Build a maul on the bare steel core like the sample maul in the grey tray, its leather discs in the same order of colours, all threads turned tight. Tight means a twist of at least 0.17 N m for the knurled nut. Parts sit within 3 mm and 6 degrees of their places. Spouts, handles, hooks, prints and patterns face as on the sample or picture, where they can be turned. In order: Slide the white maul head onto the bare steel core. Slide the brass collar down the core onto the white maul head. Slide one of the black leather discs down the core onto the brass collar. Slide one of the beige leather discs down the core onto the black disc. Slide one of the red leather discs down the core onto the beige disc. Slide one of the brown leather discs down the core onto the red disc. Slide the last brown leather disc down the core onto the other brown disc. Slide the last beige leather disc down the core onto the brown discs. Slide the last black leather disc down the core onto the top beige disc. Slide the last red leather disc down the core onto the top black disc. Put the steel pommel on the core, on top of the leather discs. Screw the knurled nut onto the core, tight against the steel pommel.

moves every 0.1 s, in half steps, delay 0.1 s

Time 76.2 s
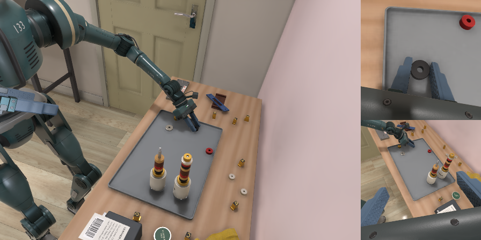C542 R439587347565555552573472438110e364611284 L539692445558570458443499418029e448625506

L499454498
L493428488501502502500
L485414474501504502500e506454522
L473414453500510500500
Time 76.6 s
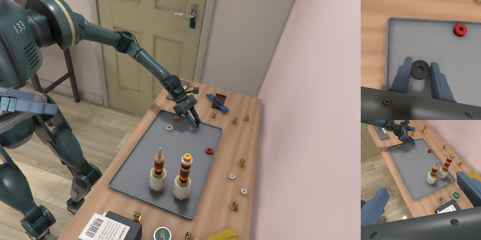C542 R439587347565555552573472438110e364611284 L539683444558570459443499418029e448621509

L461428432498518501500
L454440416498522501500
L451448410500522500500
L448454410500522500500
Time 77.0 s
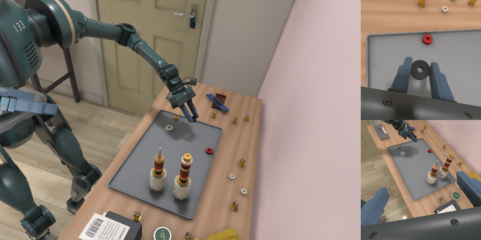C542 R439587347565555552573472438110e364611284 L531667431553570453435498424029e450615511

L448452410500522500500
L448452410500522500500
L448452410500522500500
L448454410500522500500
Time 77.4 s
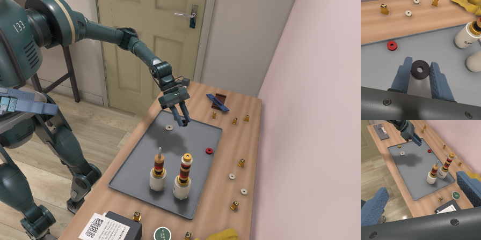C542 R439587347565555552573472438110e364611284 L520656412546570445424499436029e453618506

L449454411500522500500
L449454411500520500500
L449454411500520500500
L452456417500520500500
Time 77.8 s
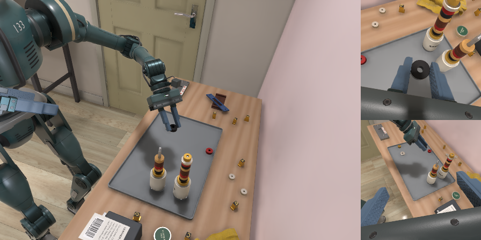C542 R439587347565555552573472438110e364611284 L510647396537570439415499447029e459623495

L456458426498518501500
L466468444498514501500
L478480462500510500500
L489490481
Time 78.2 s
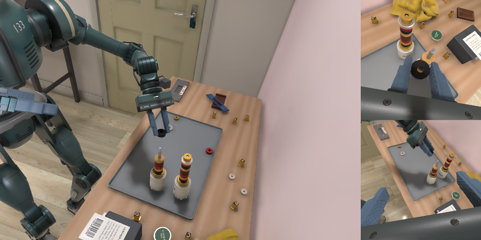C542 R439587347565555552573472438110e364611284 L499637378528570434408499460029e465625483

L497498495
hold
hold
L505500481
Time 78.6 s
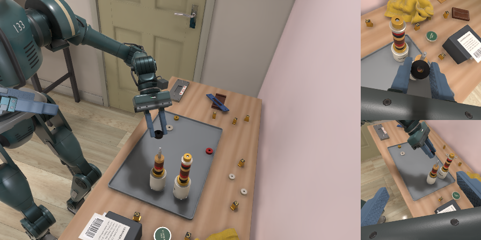C542 R439587347565555552573472438110e364611284 L498636376527570434408499462029e466625480

L510502462
L511504455
L509504460498498501500
L507508475
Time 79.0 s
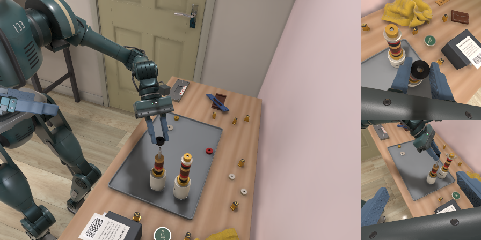C542 R439587347565555552573472438110e364611284 L500637368527570434408499462029e468626474

L503512489
L501514497
L500514500
L500518500
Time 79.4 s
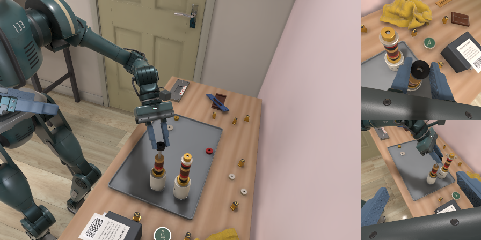C542 R439587347565555552573472438110e364611284 L500639366527569433408499461029e468627471

L501524502
L500536500
L498548501
L498544501
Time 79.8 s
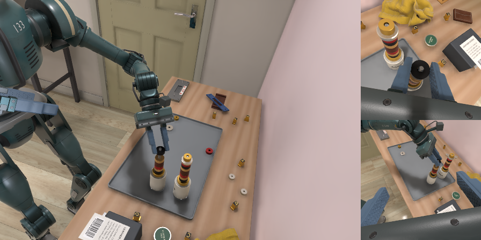C542 R439587347565555552573472438110e364611284 L500645366527569433408498461029e466629472

L500528500
L500514500
hold
hold
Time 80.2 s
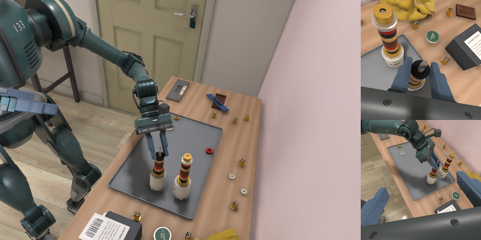C542 R439587347565555552573472438110e364611284 L500650366527569433408499461029e464632473

L500502500500500500513
hold
hold
hold
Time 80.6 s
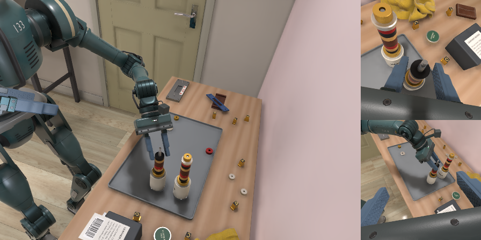C542 R439587347565555552573472438110e364611284 L500651366527569433408499461042e464632473

L496496509500500500510
L489490525
L490488547500498500500
L499492570500494500500
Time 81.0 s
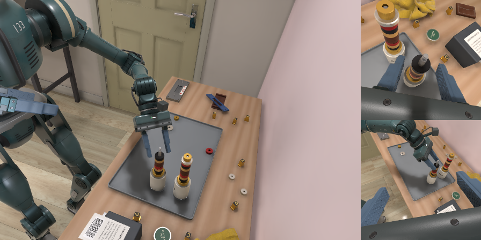C542 R439587347565555552573472438110e364611284 L499649369527569433408499461052e464631475

L521502578500488500500e485476571
L552520571500482500500
L574532561500480500500
L581538557499478498500
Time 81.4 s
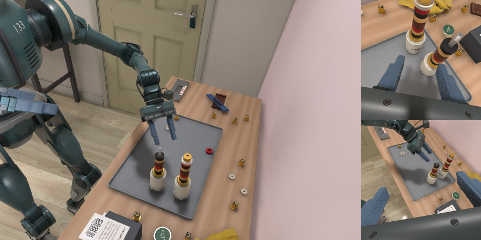C542 R439587347565555552573472438110e364611284 L506652384534569436412499452052e461627488

L584538558499478498500
L584536558499478498500
L582536559499478498500
L581536557499478498500
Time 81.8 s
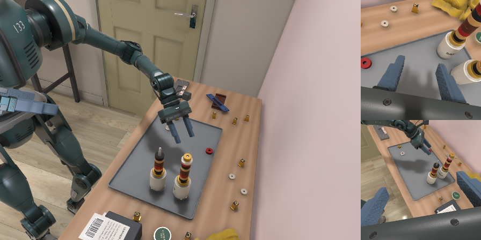C542 R439587347565555552573472438110e364611284 L524660396544569442421499439052e459627492

L580538556500478500500
L579542554500480500500
L574546550499480498500
L565552541499478498500
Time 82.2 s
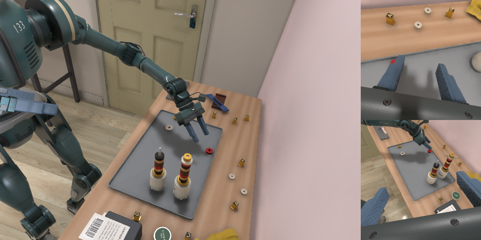C542 R439587347565555552573472438110e364611284 L541669408552568449431499427052e459628490

L548550528499480498500
L529540514500482500500
L514524504500488500500
L505510501
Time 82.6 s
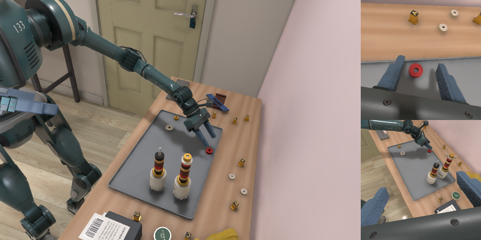C542 R439587347565555552573472438110e364611284 L550678413559568456442498419052e460631485

hold
hold
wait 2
L504520495
L511538491
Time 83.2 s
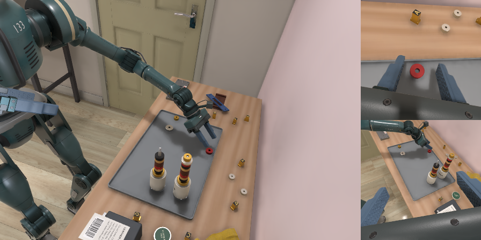C542 R439587347565555552573472438110e364611284 L550679413560568457443498418052e460632484

L511546491
L508542493
L502536496
L502528499
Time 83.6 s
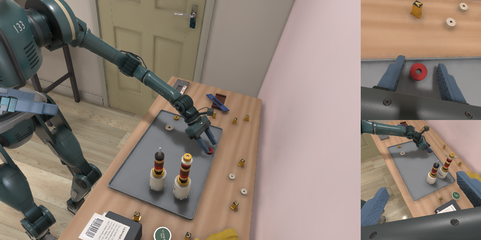C542 R439587347565555552573472438110e364611284 L552688411559568457443498418052e460635479

L500518500
hold
hold
L500500500500500500471
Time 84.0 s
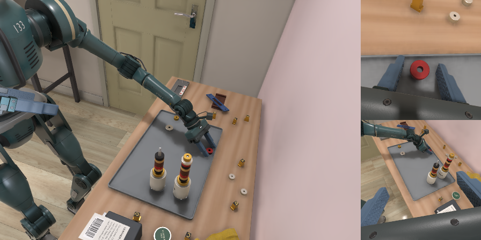C542 R439587347565555552573472438110e364611284 L552692411559568457443498418052e460636477

hold
hold
hold
hold
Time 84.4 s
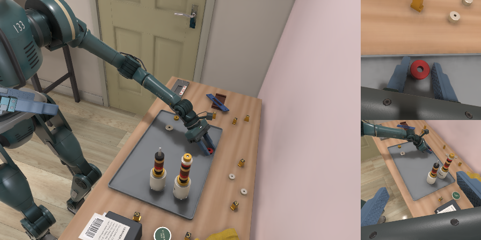C542 R439587347565555552573472438110e364611284 L552692411559568457443498418031e460636477

hold
L500496500
L500478500500500500493
L498456501500500500504
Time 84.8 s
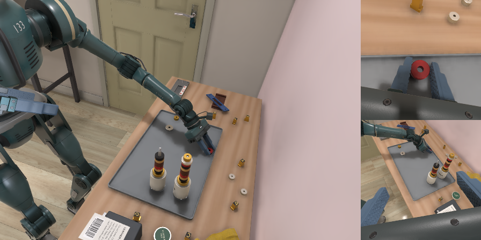C542 R439587347565555552573472438110e364611284 L552691411559568457443498418029e460636477

L491430496
L480414486500502500500
L461412472500510500500
L445420460500520500500
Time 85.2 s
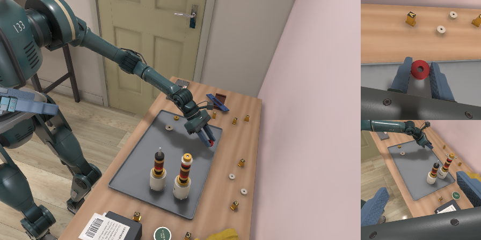C542 R439587347565555552573472438110e364611284 L549676409559568456442499419029e460633482

L431432452500526500500
L424442447500526500500
L420446444500524500500
L418446445500524500500
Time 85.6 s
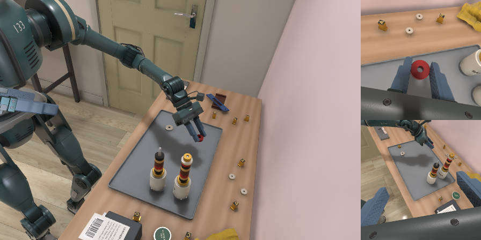C542 R439587347565555552573472438110e364611284 L534661399551568447429499430029e460629488

L417444444498526501500
L420444444499526503500e512484498
L420444444501526502500
L421446446500524500500
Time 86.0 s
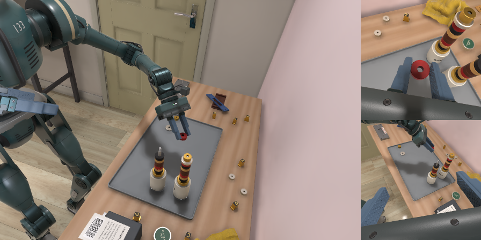C542 R439587347565555552573472438110e364611284 L517649388540568438417498444029e461627489

L425448449500522500500
L432452454500520500500
L447464464500516500500
L464478477498512501500
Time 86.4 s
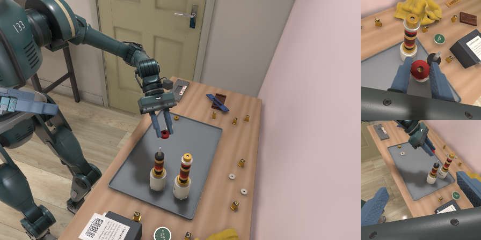C542 R439587347565555552573472438110e364611284 L501638378531567433409499458029e464625484

L482488489
L496496498500502500500
hold
hold
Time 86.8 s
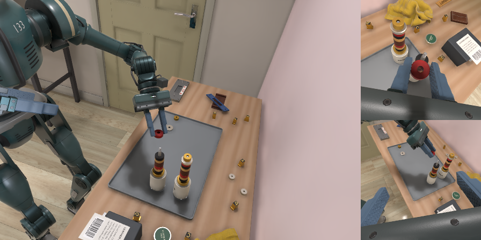C542 R439587347565555552573472438110e364611284 L498636376528567431408499461029e465625483

L506502478
L510504457
L512506452
L508508461
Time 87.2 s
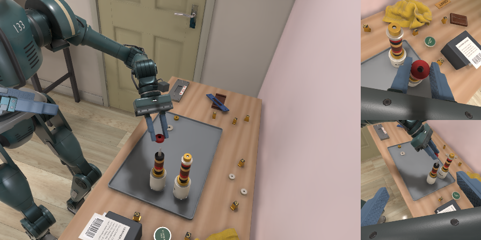C542 R439587347565555552573472438110e364611284 L499636370528567431408499462029e467626478

L505510476
L502514492
L502514499
L500516500
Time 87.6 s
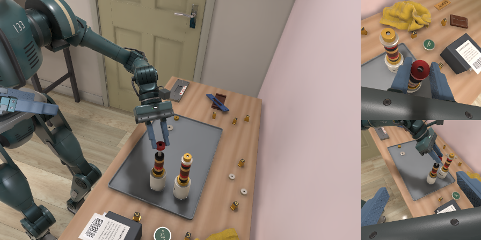C542 R439587347565555552573472438110e364611284 L500639366528567432408499461029e468627472

L500526500
L500538500
L500538500
L500530500
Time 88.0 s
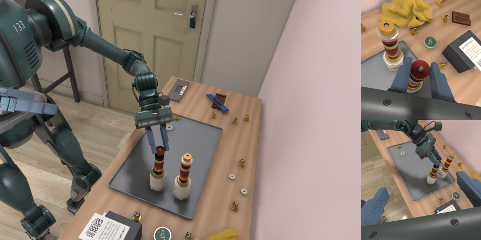C542 R439587347565555552573472438110e364611284 L500644366528567431408499461029e466629473

L498516501
hold
hold
hold
L500502500500500500512
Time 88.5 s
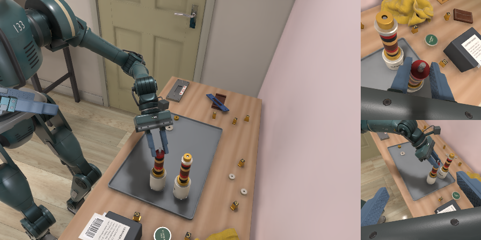C542 R439587347565555552573472438110e364611284 L500648366528567431408499461029e465631474

hold
hold
hold
L496494509500500500510
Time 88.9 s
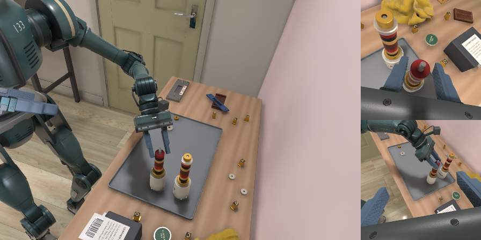C542 R439587347565555552573472438110e364611284 L500648366528567431408499461041e465631474

L488490528
L482488554500498500506
L481492580500494500500
L489504594501490502500
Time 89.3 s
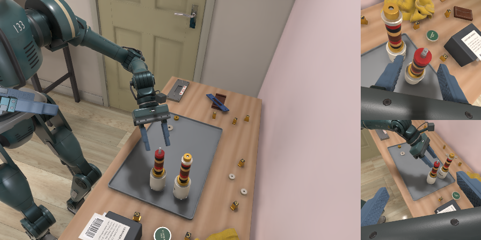C542 R439587347565555552573472438110e364611284 L498646372528567432408499461056e463630480

L500522601502484503500
L509536605502478503500
L514540605503476501500
L515540602503476501500
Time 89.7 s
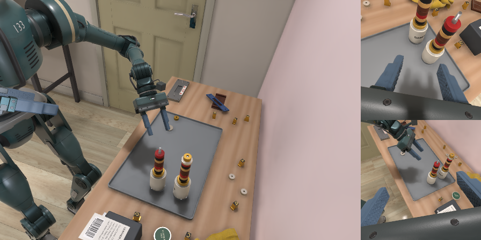C542 R439587347565555552573472438110e364611284 L498651396536568437414498448056e456623500

L515540602504478502500
L516542604504478502500
L517542606503476501500
L516542604503476501500
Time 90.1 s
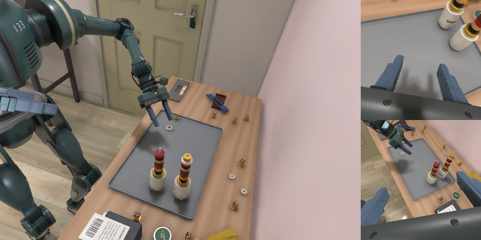C542 R439587347565555552573472438110e364611284 L502660418546570445425498434056e447611515

L514542600503480501500
L513548592502480503500
L514558582502478503500
L514558561502478503500
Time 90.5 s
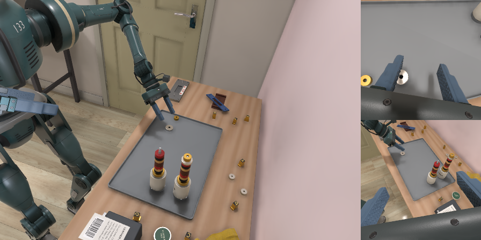C542 R439587347565555552573472438110e364611284 L505670439553572454436498423056e445593521

L510546533503482501500
L505530513503488501500e493536500
hold
L502502499500498500500
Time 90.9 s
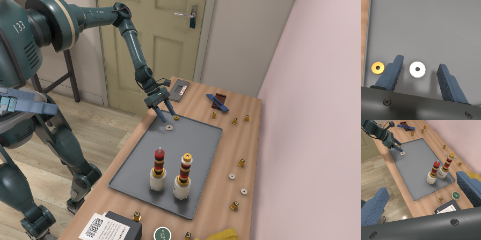C542 R439587347565555552573472438110e364611284 L507679445556573462445499417056e443597521

hold
hold
L504518495
L510538490
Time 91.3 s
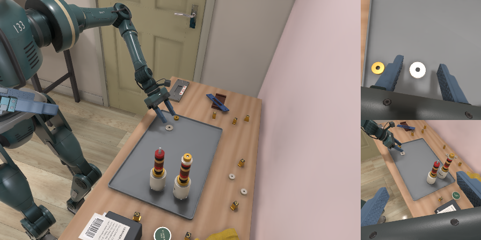C542 R439587347565555552573472438110e364611284 L507679445557573462445499416056e443598521

L510546490
L507544492
L502540496500502500500
L501532497e489534493
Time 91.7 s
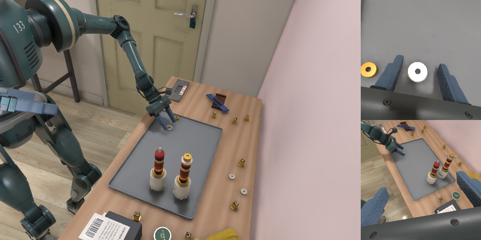C542 R439587347565555552573472438110e364611284 L509688443556573461445498417056e441610519

L500518500e488524495
hold
hold
L500500500501500502473
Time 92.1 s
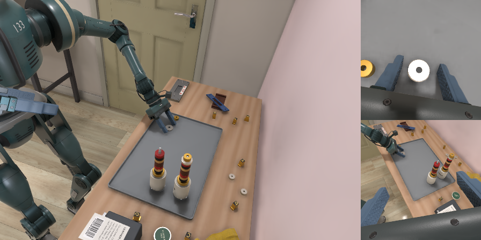C542 R439587347565555552573472438110e364611284 L509692443556573461444498417056e439615518

hold
hold
hold
hold
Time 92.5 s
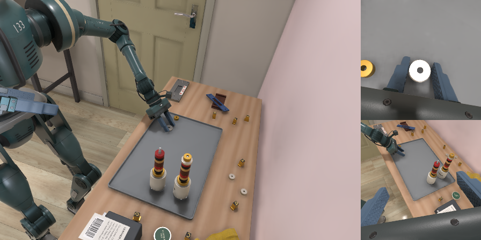C542 R439587347565555552573472438110e363611284 L509692443556574461444498417035e440615518

hold
L500496500499500498493
L499478498e497490506
L500454496500500500500e500476512
L499428487
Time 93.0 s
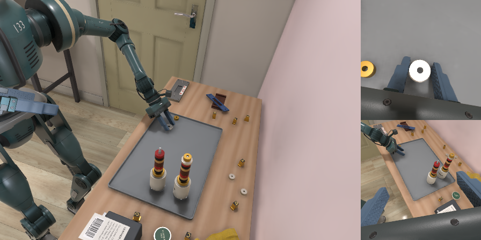C542 R439587347565555552573472438110e363611284 L509689443556573461445498417035e439614518

L498410471500504500500
L493408447500512500500
L490418425502522499500
L487432413502526499500
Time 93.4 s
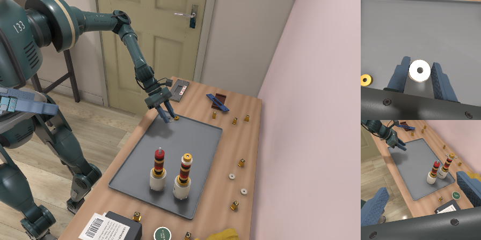C542 R439587347565555552573472438110e364611284 L508673437555573459441499419035e443605520

L487440408502526499500
L488446406500524500500
L486446402500524500500
L484446403500524500500e544546436
